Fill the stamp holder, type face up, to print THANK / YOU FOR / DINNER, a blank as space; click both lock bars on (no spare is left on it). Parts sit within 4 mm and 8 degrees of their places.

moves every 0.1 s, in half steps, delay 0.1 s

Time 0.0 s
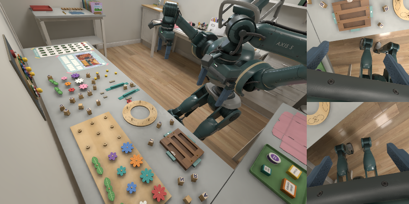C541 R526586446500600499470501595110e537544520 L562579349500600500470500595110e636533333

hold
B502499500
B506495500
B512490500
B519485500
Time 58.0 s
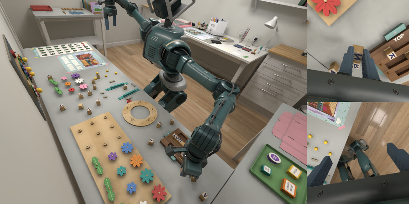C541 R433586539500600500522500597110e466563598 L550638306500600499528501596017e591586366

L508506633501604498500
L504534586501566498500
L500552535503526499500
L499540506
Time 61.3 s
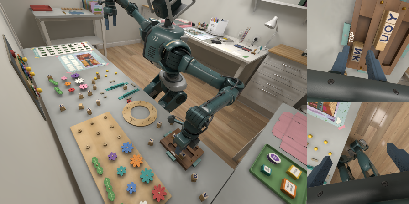C541 R433586539500600500522500597110e466563598 L552641327500600500577500564034e605589380

L536488414500508500500e473498467
L548498382500510500500e458500454
L551504372500512500500
L551508377500512500500
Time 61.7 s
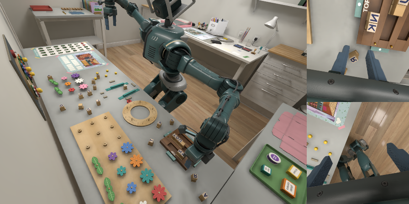C541 R433586539500600500522500597110e466563598 L560638308500600500580500560034e600588374

L544516396500510500500
L533528422498508499500
L519530449
L510518476
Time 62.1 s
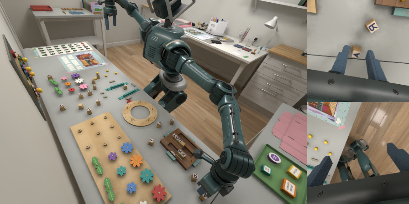C541 R433586539500600500522500597110e466563598 L568642289500600501584500554034e586585362

hold
hold
hold
L503514499500508500500
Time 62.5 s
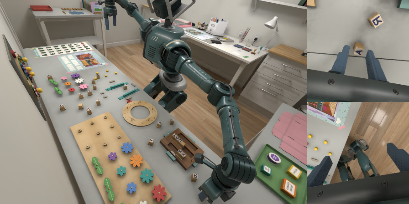C541 R433586539500600500522500597110e466563598 L569643287500600500584500554034e583585360

L506528501500516500500
L506532501
L502528501499506502500
L500516500
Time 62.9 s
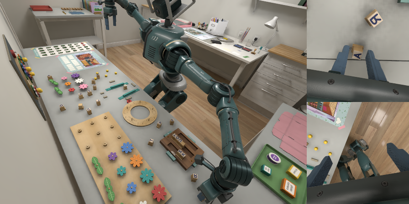C541 R433586539500600500522500597110e466563598 L570648287500600500588500548034e583586361

L500506500500500500500
L500500500
hold
L500500500500500500477
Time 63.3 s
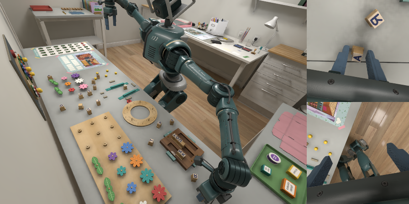C541 R433586539500600500522500597110e466563598 L570650287500600500588500547034e583586361

hold
hold
hold
hold
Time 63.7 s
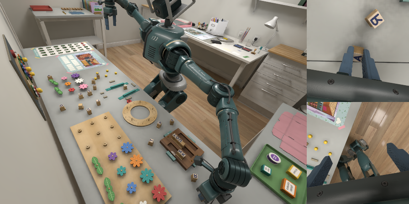C541 R433586539500600500522500597110e466563598 L570650287500600500588500547017e583586361

hold
L500494500500500500493
L500460500
L498428503
L479426523500498500500
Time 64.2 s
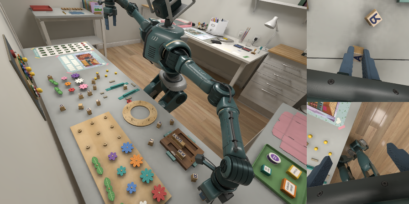C541 R433586539500600500522500597110e466563598 L570645287500600500588500547017e584586361

L454448545500496500500e533500522
L423474570500496500500e539510528
L400490592500494500500e534512525
L391498603501492498500e524508519
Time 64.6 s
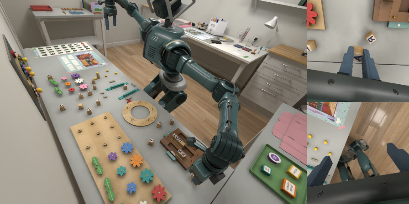C541 R433586539500600500522500597110e466563598 L558635298500600499587501550017e590585365

L395500600502492501500e511504509
L420502575e500504500
L445502549502498501500
L471502525
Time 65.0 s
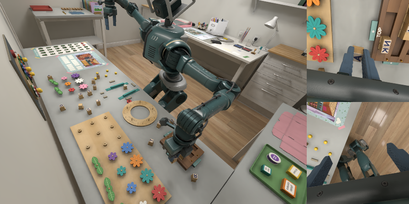C541 R433586539500600500522500597110e466563598 L539635315500600499585500553017e593587368

L489500510
hold
hold
hold
B502495506
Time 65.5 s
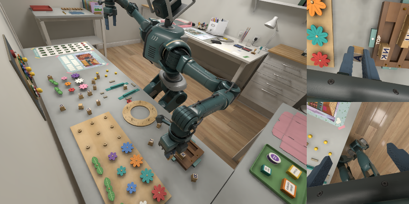C541 R433586539500600500522500597110e466563598 L537635317500600500584500553017e593587367

B504487515
B507478525
B509473531
B510471532
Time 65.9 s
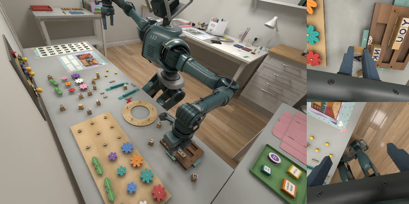C541 R427586539500600500517500598110e459563600 L542635323500600500582500558017e594587373

B509474530
B506480523
B503489514
hold
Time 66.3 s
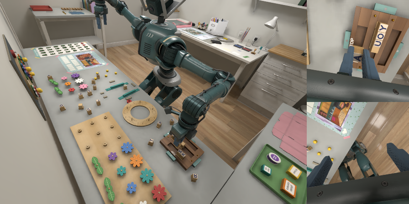C541 R417586539500600500510500600110e443563601 L548635332500600500577500564017e597587388

hold
hold
hold
hold
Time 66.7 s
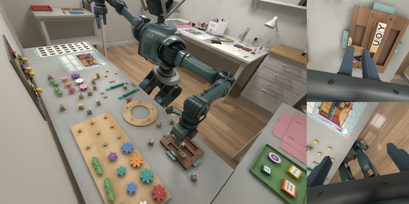C541 R417586538500600500509500600110e442563601 L548635332500600500577500564017e597587389

hold
L498508499
L496518500
L497538501
L498550499
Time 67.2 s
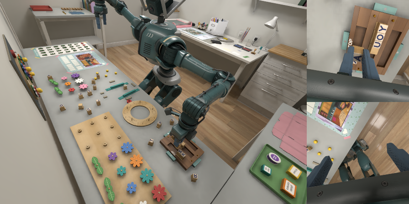C541 R417586538500600500509500600110e442563601 L548638332500600500577500564017e597587388

L501538498
hold
hold
hold
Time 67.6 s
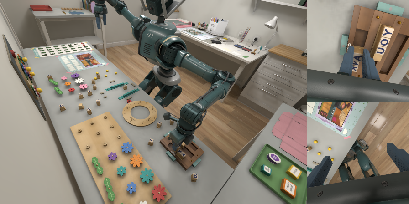C541 R417586538500600500509500600110e442563601 L548644332500600500577500564017e597586388

hold
L500500500
L501504498
L504508498
L501510498
L500510500
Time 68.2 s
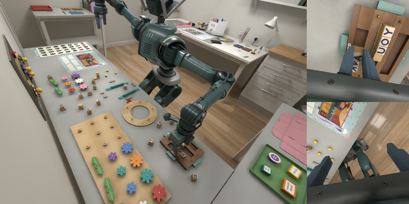C541 R417586538500600500509500600110e442563601 L548645331500600500577500564017e597586388

L500510500
L501510498
L502512497
L501512498
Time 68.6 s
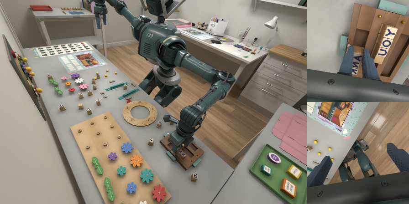C541 R417586538500600500509500600110e442563601 L548647331500600500577500564017e597586388

hold
hold
hold
L500502500500500500517
hold
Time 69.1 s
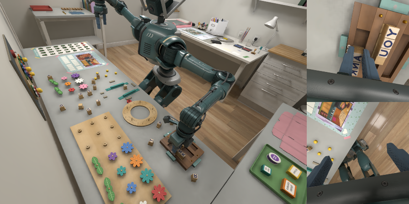C541 R417586538500600500509500600110e442563601 L549648331500600499577500564017e597586388

hold
hold
L500484500
L502452501e500504500
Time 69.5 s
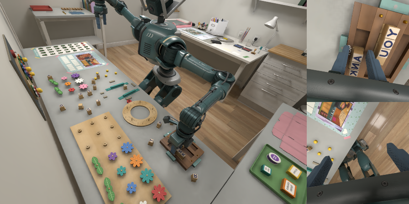C541 R417586538500600500509500600110e442563601 L549648331500600499577500564034e597586388

L493438508
L474452519500498500500
L443478540
L408492564501498498500
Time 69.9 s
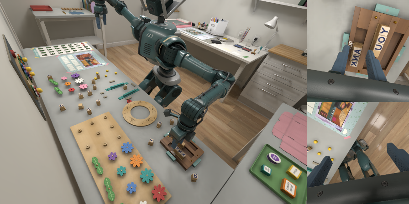C541 R417586538500600500509500600110e441563601 L546639333500600499576500564034e597587388

L386498581500496500500e466496468
L375500588500496500500e454500460
L373500591500496500500
L371498590
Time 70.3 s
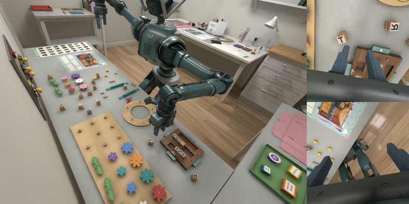C541 R417586538500600500509500600110e441563601 L524638348501600499575500566034e591586382

L373502591502496501500
L373500591
L373500591502496501500
L372500588502496501500
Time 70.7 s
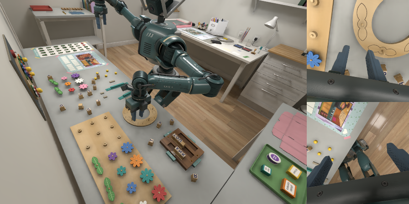C541 R417586538500600500509500600110e442563602 L497638367501600500573500568034e572582371

L371500590501494503500
L373498591
L374498590499496502500e347486501
L372498588500496500500e344482518
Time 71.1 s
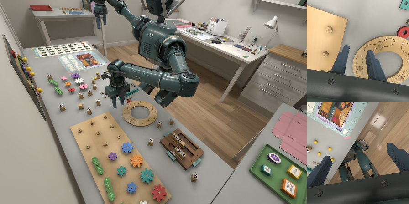C541 R417586538500600500509500600110e442563601 L471638386500600500571500570034e542580364

L371498590500496500500e349484533
L371500590502496501500
L377502587501496503500
L390508578
